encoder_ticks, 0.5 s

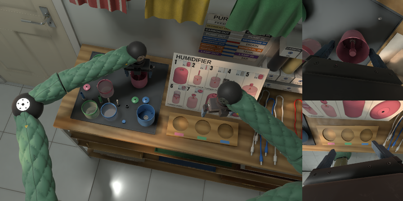R joints 110 78 -83 124 -71 109 -130, 549 -433 198, 0 0 -100, -1 -100 0, 110. L joints 102 15 -94 83 -79 90 -120, 824 -110 87, -1 0 -100, -14 -99 0, 103. Torso joints 454. Base. Camera 147 -117 1330, 39 -3 -92, -8 -100 0
3296,2934,1104,3460,1236,3288,571,110,3205,2215,982,2989,1153,3075,680,103,454,0,0,2048

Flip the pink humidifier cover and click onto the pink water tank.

3296,2933,1104,3459,1237,3288,571,104,3212,2214,972,2990,1158,3067,679,74,454,0,0,2048
